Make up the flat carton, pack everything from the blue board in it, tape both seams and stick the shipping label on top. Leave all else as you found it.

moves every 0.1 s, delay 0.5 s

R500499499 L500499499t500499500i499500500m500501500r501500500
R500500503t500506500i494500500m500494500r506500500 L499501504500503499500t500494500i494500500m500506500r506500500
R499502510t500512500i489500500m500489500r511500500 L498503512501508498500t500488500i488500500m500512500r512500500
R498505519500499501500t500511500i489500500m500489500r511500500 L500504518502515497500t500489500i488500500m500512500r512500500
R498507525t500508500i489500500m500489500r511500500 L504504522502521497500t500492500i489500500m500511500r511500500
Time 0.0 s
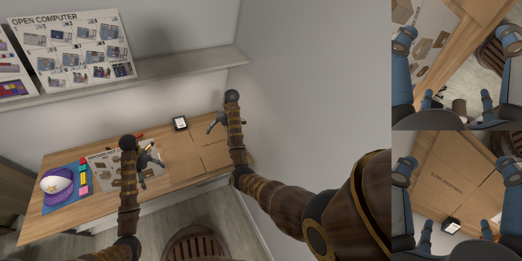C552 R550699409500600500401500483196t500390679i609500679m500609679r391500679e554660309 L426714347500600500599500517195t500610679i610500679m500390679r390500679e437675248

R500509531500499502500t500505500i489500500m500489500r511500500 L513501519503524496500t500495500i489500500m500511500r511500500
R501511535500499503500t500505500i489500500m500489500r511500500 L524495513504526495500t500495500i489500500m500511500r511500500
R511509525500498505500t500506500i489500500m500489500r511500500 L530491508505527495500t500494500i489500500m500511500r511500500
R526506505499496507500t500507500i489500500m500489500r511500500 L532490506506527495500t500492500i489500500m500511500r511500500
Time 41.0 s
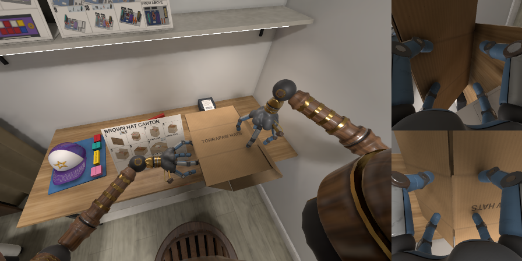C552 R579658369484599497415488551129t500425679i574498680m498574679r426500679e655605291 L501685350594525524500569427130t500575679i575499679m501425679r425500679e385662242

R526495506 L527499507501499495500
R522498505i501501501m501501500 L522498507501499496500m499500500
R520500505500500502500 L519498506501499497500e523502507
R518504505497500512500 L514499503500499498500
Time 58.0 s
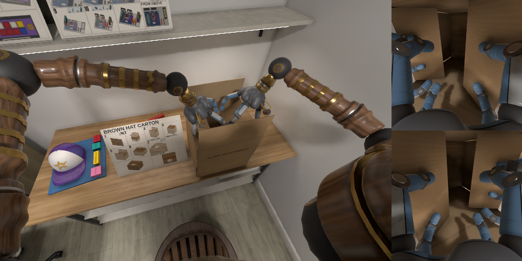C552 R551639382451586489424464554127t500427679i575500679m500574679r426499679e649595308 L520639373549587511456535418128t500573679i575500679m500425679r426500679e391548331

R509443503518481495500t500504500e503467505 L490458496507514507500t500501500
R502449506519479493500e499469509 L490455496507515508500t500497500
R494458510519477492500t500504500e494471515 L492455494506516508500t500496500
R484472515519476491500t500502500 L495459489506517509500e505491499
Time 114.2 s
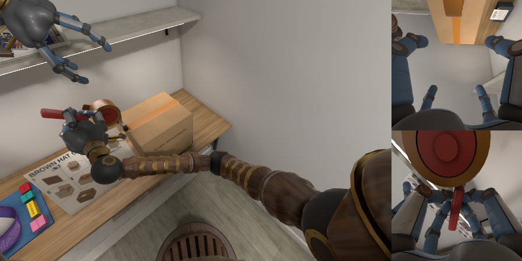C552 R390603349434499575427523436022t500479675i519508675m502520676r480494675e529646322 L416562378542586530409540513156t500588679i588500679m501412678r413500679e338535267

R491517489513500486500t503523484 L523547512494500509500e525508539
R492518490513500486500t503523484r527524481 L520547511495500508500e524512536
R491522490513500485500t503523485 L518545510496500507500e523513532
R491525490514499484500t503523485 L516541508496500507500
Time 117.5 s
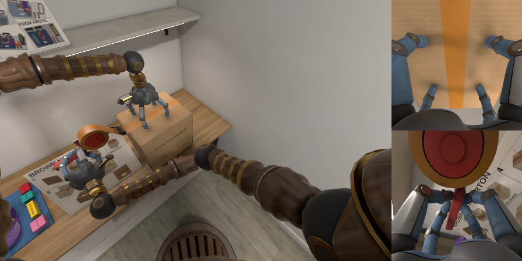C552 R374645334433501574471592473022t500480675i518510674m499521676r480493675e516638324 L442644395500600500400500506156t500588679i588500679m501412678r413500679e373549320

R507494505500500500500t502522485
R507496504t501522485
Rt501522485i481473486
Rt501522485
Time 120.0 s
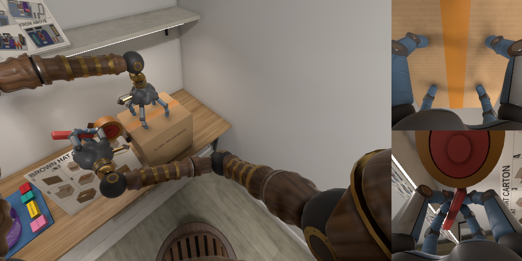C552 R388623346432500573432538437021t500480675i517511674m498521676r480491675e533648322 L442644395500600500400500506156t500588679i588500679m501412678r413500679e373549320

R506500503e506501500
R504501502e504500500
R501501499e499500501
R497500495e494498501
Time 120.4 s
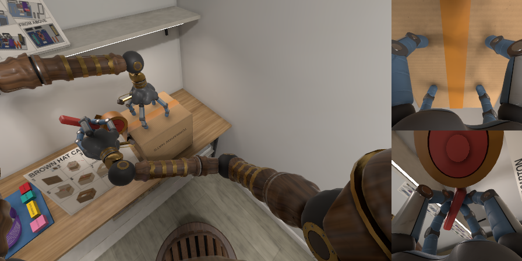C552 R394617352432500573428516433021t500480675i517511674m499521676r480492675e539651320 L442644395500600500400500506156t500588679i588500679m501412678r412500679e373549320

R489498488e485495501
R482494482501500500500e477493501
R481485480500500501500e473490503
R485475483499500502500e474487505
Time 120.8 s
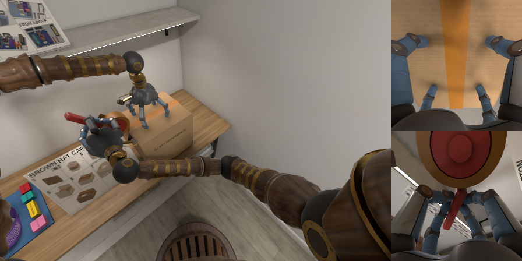C552 R397617354432499573427513433020t500481674i517511674m498521676r480491675e541652319 L442644395500600500400500506156t500588679i588500679m501412678r412500679e373549320

R490465488497500503500e476485508
R494461492496500504500e478485509
R497464494497500504500e482486508
R498473495499499503500e487488506
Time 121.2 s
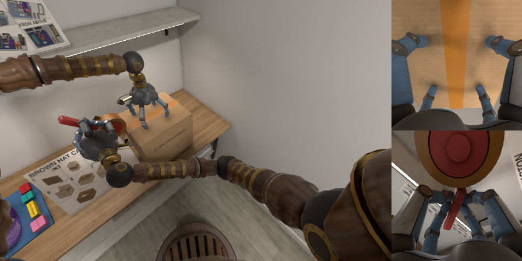C552 R391617350432499574427513433021t500481675i517511674m499521676r480491675e535651319 L442644395500600500400500506156t500588679i588500679m501412678r412500679e373549320

R499484497500499501500t499521486i483472488m491469477e494493504
Re498497502 Lr499500499
Li501501501
hold
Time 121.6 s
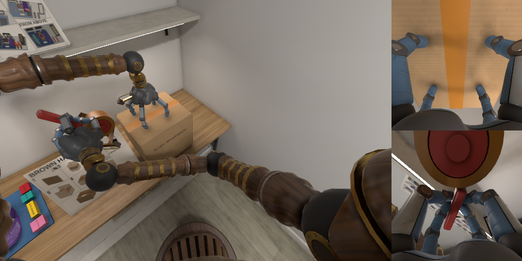C552 R386603345433500574426506433021t500481675i517511674m499521676r480491675e524645322 L442644395500600500400500506156t500588679i588500679m501412678r412500679e373549320

Lr499500500
hold
R503499499
R504499499t499521486i484472489m491469478 Lr499499501
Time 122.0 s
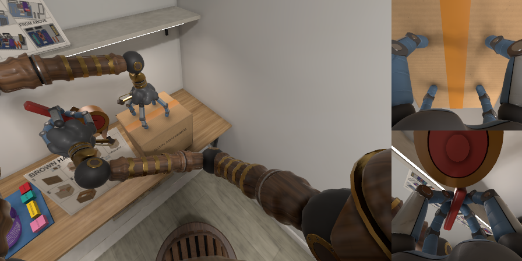C552 R385596343432499573427502432021t500480675i518510674m499520675r480491675e521642323 L442644395500600500400500506156t500588679i588500679m501412678r412500679e373549320

Rt499521486 Li502500500
Rt499521486
R502499499500501500500t499521486
Rt499521486 Lr500499500
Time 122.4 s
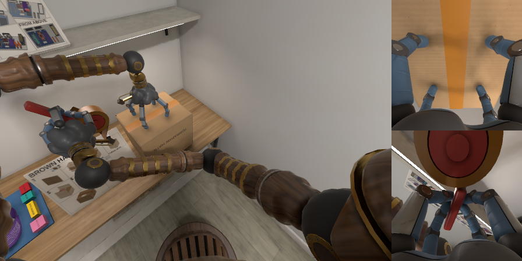C552 R385596343432499573427502432021t500480675i518510674m499520675r480491675e521642323 L442644395500600499400500506156t500588679i588500679m501412678r412500678e374549320

Rt498521486 L501500499
Rt498521486 L501490499i502500499
Rt498521486 L501475499
Rt498521486r526525482 L501457498i500500499r500501500e500480496
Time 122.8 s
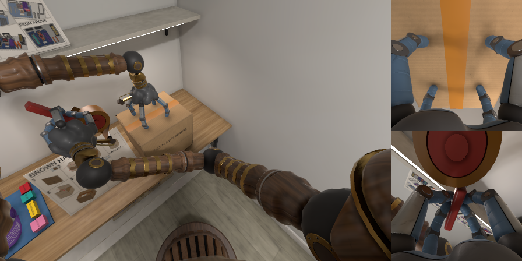C552 R386597344432499573427502432021t500480675i518510674m500520675r480492675e522643323 L442644395500600500400500506156t500588679i588500679m501412678r412500679e373549320

Rt498521486 L502445497i499500500e502472495
Rt498521486 L502437498e505468495
R500498499t498521486 L502434499e506470495
R489498500t498521486 L502433500e507472495
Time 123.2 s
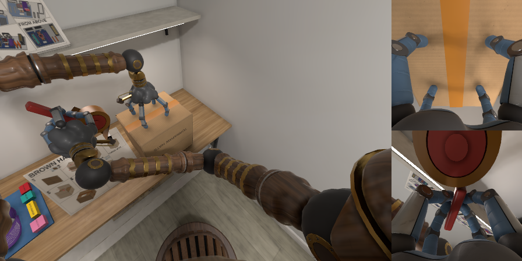C552 R386597343433499574426502433021t500480675i518510674m500520675r480492675e521643322 L442641395500600500400500506156t500588679i589500679m501412678r412499679e373548320

R475499500499500500500t498521486 L501433500e506483498
R461499500498500501500t498521486 L498433498e504489498
R452498501497501501500t498521486 L492435494e504483495
R455495506493502503500t498521486 L481441487500501501500e497478486
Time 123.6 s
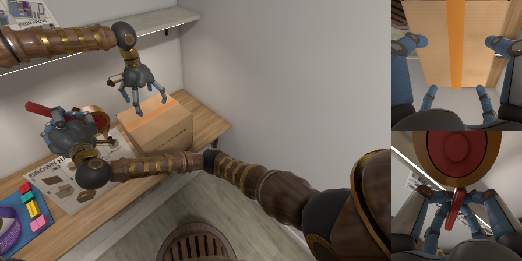C552 R386597343433499574426502433021t500480675i518510674m500520675r480492675e521643322 L442617394500600501400500506156t500588679i588500679m501412678r412500679e373536317

R471492512489502505500t498521486 L469448480500502501500e487479477
R508490517487503506500t498521486 L458461474500502500500e476486469
R544490520486504506500t498521486 L451473470500502500500e470493464
R560491522486504506500t498521486m491469478 L448479469500503500500e469497461
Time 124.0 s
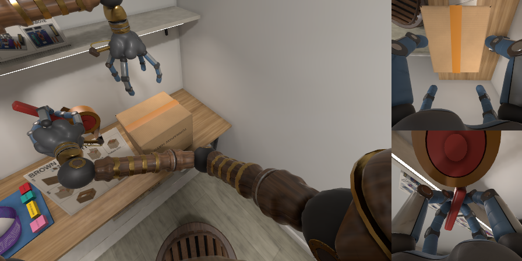C552 R372597344433501574426499433021t500480675i518510674m500520675r480492675e512638322 L441588394500600501400500506156t500588679i588500679m501412678r412500679e374526313

R561490522487504506500t498521486m490469477 L447481468500503501500e470499459
R559490522488505506500t498521485 L445483467500502501500e472501459
R558490521488506506500t498522485 L443484467500502500500e475502459
R558491521488506506500t498522485 L443484467500503500500e478504460
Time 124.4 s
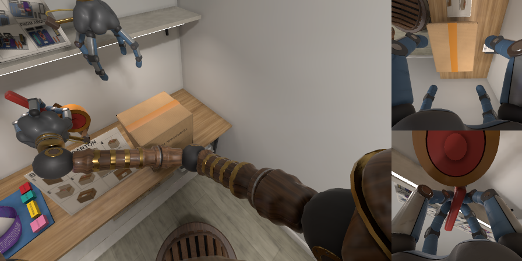C552 R368595351436509577423481439021t500480675i518510674m500520675r481492675e503632321 L426568385500600502400500509156t500588679i588500679m501412678r412500679e369516303

R559491521488507506500t498522486m488469478 L444483467500503501500e481504462
R560490521488507506500t498522486 L445482467500503501500e484504464
R560490521488507506500t498522486r525524483 L446483468500503501500e486504465
R560491522488508506500t498522485 L446486467500503501500e490499462
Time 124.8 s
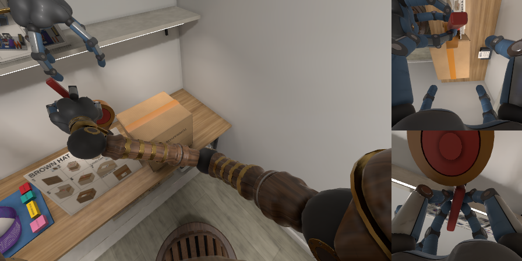C552 R393592360440518578423462449021t500479675i519508675m502520675r481492675e515640321 L401560372500600503401499513156t500588679i588500679m501412678r412500679e354514283

R559492522489508505500t498522485 L448493466500503501500e491501462
R559494521489508505500t498522485 L459514465501504501500e487515463
R560497521489508506500t498522485m486470478 L475536467501505501500e483529464
R559502521489508506500t498523485 L495552475501505502500e484533472
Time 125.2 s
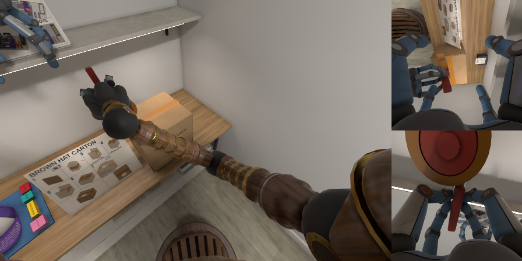C552 R419588370444527579424446464021t500479675i520508675m503520675r481493675e527646321 L375552359500600505402499518156t500588679i588500679m501412678r412500679e345515264

R559506521489509506500t498523485 L511559483501505502500e487533480
R560510521490509505500t498522485 L518561486501505501500e489533484
R560510521491508505500t498522485 L519561486501505500500e490535487
R558510520491508505500t499522485m484470479 L518561485501505500500e491536488
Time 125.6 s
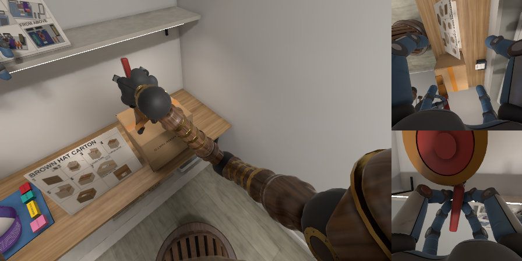C552 R444586379450535579427434483022t500479675i521507675m504520675r482494675e534648322 L354555345500600506403498524156t500588679i588500679m501412678r412500679e339518245

R557510519490509505500t499522485 L517561485502504501500e492539488
R557510520490509505500t499522485 L517561485502504501500e494537489
R557510520491509505500t499523485i480476487 L518561486502505500500e496536491
R557511520491509505500t499523485r523523484 L518561486501505500500e497536492
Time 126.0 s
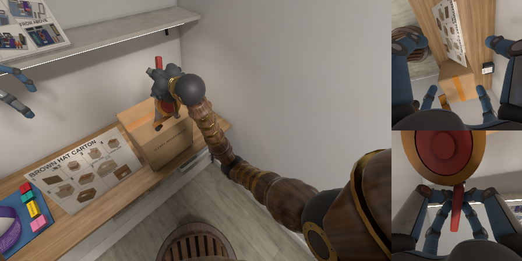C552 R470590389456543579432426502022t500479675i521507675m504520675r482494675e544652320 L358582337498600508405496532156t500588679i588500679m501412678r412500679e333532234

R558511520491509505500t499523485 L518561486501505501500e498537493
R558510520492510505500e509499502 L518561486502505501500e500539492
R557509520492510505500e518497502 L518561485502505501500e501539491
R553509519492509505500 L517561485502504501500e503539493
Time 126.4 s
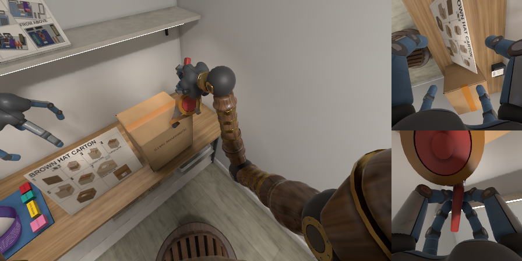C552 R495596398462550577440422521022t500479676i521506676m505520675r482494674e553655317 L365610331498599511408494539156t500588679i588500679m501412678r412500679e329548228

R551508517493509505500 L518561486502504501500e504538493
R540507513495508504500t499523484m482471479r523522484 L518561486502505501500
R527504509496505502500 L517560486502505501500
R514501503498503501500 L516557486501504501500
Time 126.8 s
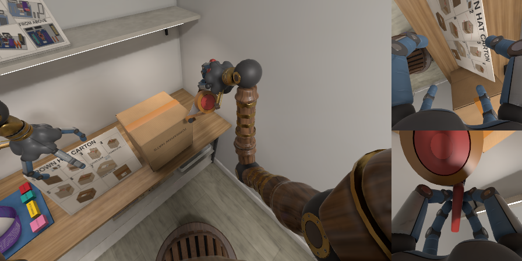C552 R520601407468557576451422538022t500479676i521506676m505520675r482494674e560656316 L372637325498599513411492546156t500588679i588500679m501412678r412500679e328564223

L514551487501504501500
R501499498 L511539490501503501500
R501499499499500500500 L508527493501502501500
Rt499523484i479476486m481471480 L505513496
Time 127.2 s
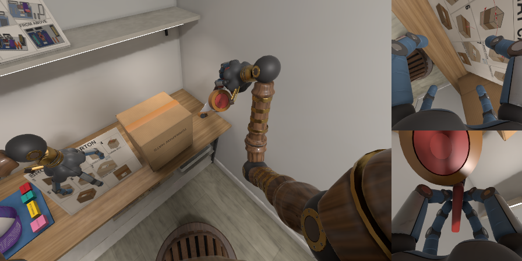C552 R540606414473561574462422550022t500479676i521506676m505520675r482495674e567656316 L379666320498599515415490552156t500588679i588500679m501412678r412500679e329582219

R502498499499500501500 L503503498
hold
hold
R501499498499500500500
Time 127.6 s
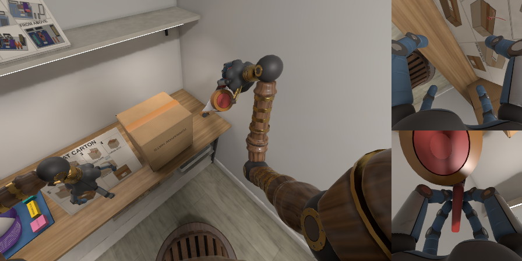C552 R542606415474562574463423551022t500479676i521506676m505520675r482495674e569656317 L385687315498599517418488556156t500588679i588500679m501412678r412500679e333595216

hold
hold
R502498499499500501500 L500498500
hold
hold
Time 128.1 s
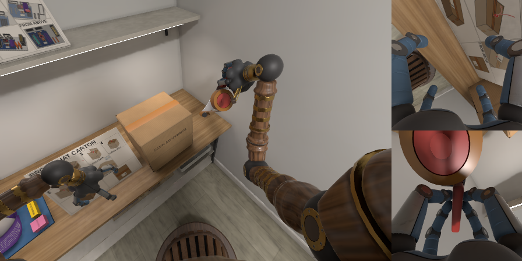C552 R542606415473562574463423552022t500479676i521506676m505520675r482495674e568655317 L385689315497598517418488556156t500588679i588500679m501412678r412500679e334597216

Ri478476485m481472480
hold
Re505500501
Re514499501
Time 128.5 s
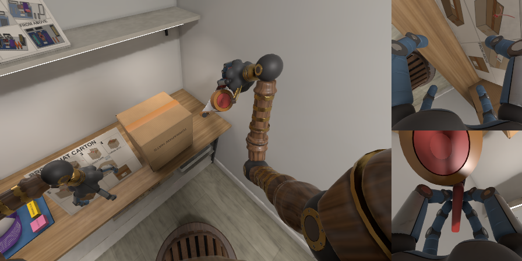C552 R542606415473563573463423552022t500479676i521506676m505520675r482495674e569655317 L385689315497598517418488556156t500588679i588500679m501412678r412500679e334597216

Re522497501
Re527496501 L502499499
Re534494502
Re544492501
Re538492500
Re531492500
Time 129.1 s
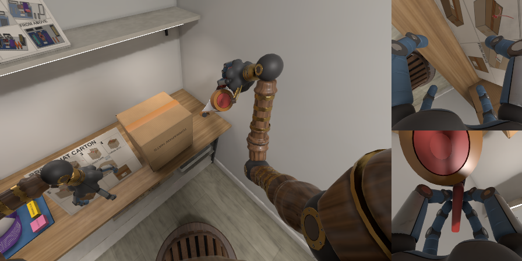C552 R542606415473563573463423552022t500479676i521506676m505520675r482495674e570655317 L385689315497598517418488556156t500588679i588500679m501412678r412500679e334597216

Rt500524484m480472481e537489500
Re548485501
Re559481500
Re552481499
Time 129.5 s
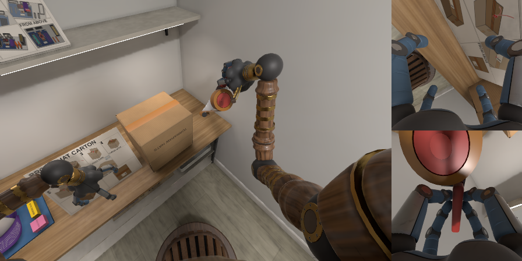C552 R542606415474563573463423552022t500479676i521506676m505520675r482495674e579653317 L385689315497598517418488556156t500588679i588500679m501412678r412500679e334597216

Re535486499
R501498498e528486501
Re531483502
Ri477476484e530482501
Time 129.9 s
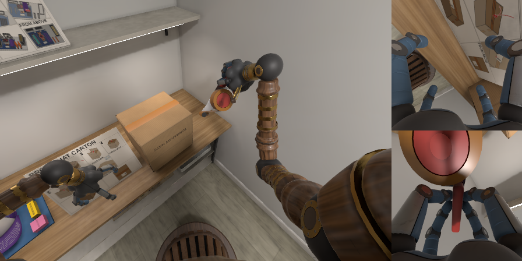C552 R541606415473562574463423552022t500479676i521506676m505520675r482495674e585652317 L385689315497598517418488556156t500588679i588500679m501412678r412500679e334597216

Re529482500
Re528480501
Re534475501
Re531474501
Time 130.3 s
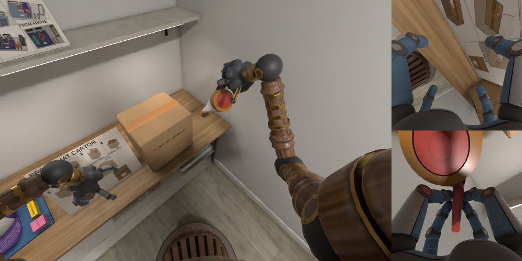C552 R541606415474562573463423552022t500479676i521506676m505520675r482495674e602645316 L385689315497598517418488556156t500588679i588500679m501412678r412500679e333597216

Re528474501
Re527473500
Re526471500
Rt501524483m479472481e526469500
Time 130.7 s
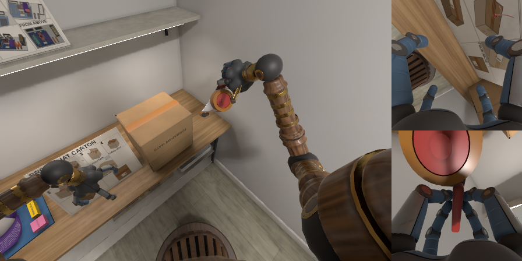C552 R541606415473563573463423552022t500479676i521506676m505520675r482495674e614638316 L385689315497598517418488556156t500588679i588500679m501412678r412500679e333597216

Re524468501
Re523467500
Re522465500
Re520464500
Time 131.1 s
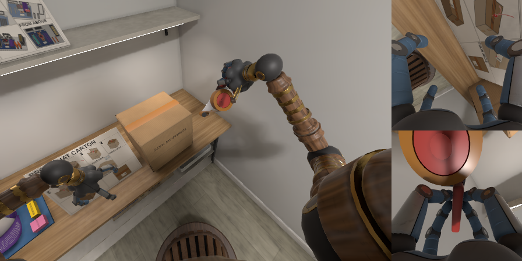C552 R541606415474563573463423552022t500479676i521506676m505520675r482495674e626627315 L385689315497598517418488556156t500588679i588500679m501412678r412500679e333597216

Re518463500
Re517461500
Re515462500
Re509475500
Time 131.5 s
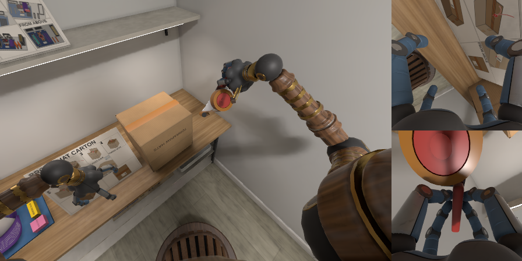C552 R541606415474563573463423552022t500479675i521506676m505520676r482495674e637613315 L385689315497598517418488556156t500588679i588500679m501412678r412500679e333597216

hold
Rt501524483i476476484
Rt501524483
Rt501524483i476476483
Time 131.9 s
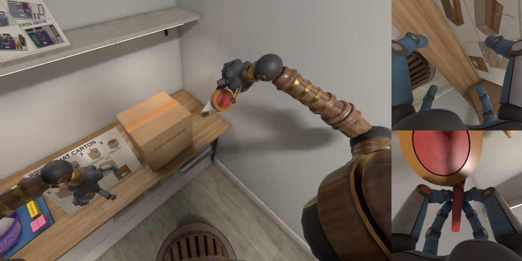C552 R541606415474563573463423552022t500479675i521506676m505520676r482495674e646597314 L385689315497598517418488556156t500588679i588500679m501412678r412500679e333597216

Rt501524483
Rt501524483 B500501503
Rt501524483m478472481 B501503510
Rt502524483 B503507519
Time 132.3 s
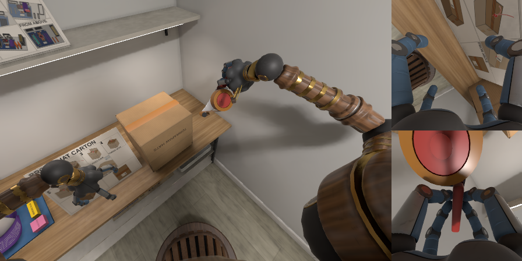C552 R542606415473563573463423552022t500479675i521506676m505520676r482495674e648591314 L385689315497598517418488556156t500588679i588500679m501412678r412500679e333597216

Rt502524483 B504511528
Rt502524483 B504514537
Rt502524483 B505517546
Rt502524483 B506519554
Rt502524483 B507522561
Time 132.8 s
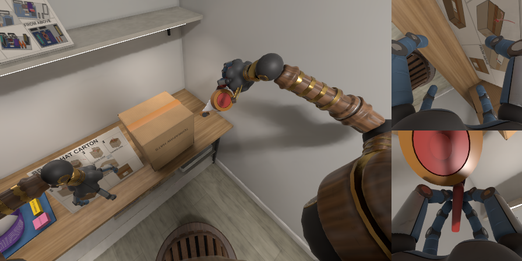C552 R541606415473563573463423552022t500479675i521506676m505520676r482495675e648591313 L385688315497598517418488556156t500588679i588500679m501412678r412500679e333597217

Rt502524483 B507524567
Rt502524483i475476483 B508526571
Rt502524483 B508527575
Rt502524483 B508528578
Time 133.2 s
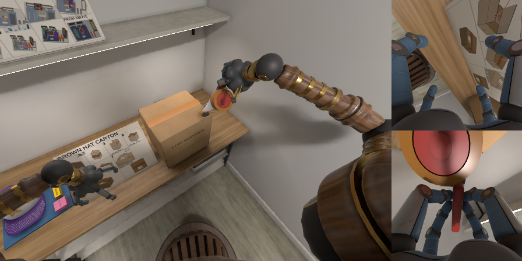C552 R541606415473563573463423552022t500479675i521506676m505520676r482495675e650591310 L385688315497599517418488556156t500588679i588500679m501412678r412500679e334597219

Rt502524483 B508529579
Rt502524483 B508529579
Rt502524483 B508528578
Rt502524483m478472480 B508528576
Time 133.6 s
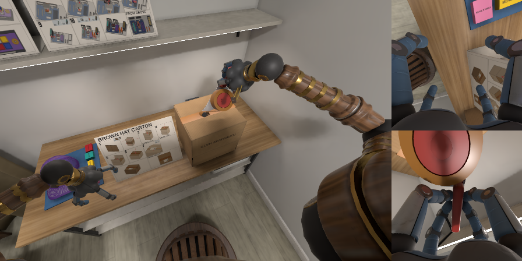C552 R542606415473563573463423552022t500479675i521506676m505520676r482495675e652591309 L385688315497599517418488556156t500588679i588500679m501412678r412500679e334597220

Rt502524483 B508527573
Rt502524483i475476482 B507524568
Rt502524483 B507522563
Rt502524483 B506520556
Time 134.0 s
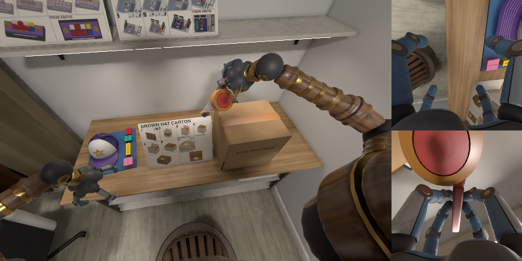C552 R542606414473563573463423552022t500479675i521506676m505520676r482495675e652591309 L385689315497599517418488556156t500588679i588500679m501412678r412500679e335597220

Rt502524483 B505518548
Rt502524483 B505515540
Rt502524483 B504511532
Rt502524483 B503507523
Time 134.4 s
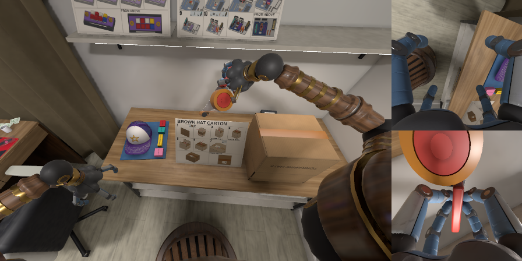C552 R542606414473563573463423552022t500479675i521506676m505520676r482495675e652591310 L385689315498599517418488556156t500588679i588500679m501412678r412500679e335597219

Rt502524483 B502504513
Rt502524483
Rt502524483
Rt502524483
